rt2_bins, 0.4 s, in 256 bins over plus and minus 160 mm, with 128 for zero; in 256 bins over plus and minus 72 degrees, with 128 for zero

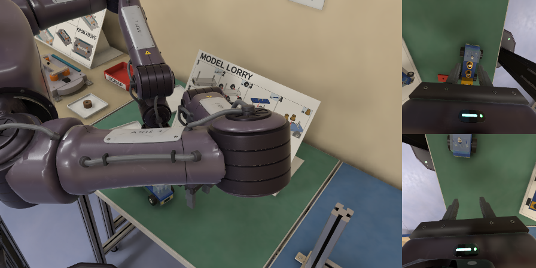R 402 -141 109, 0 0 -100, 91 41 0, 50. L 346 -12 103, 0 0 -100, -95 -30 0, 40. Base. Camera 125 -614 807, 37 65 -67, 88 -47 4

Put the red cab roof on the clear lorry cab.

0 135 206 117 130 128 126 120 126 205 120 128 128 153 161 128 128 128
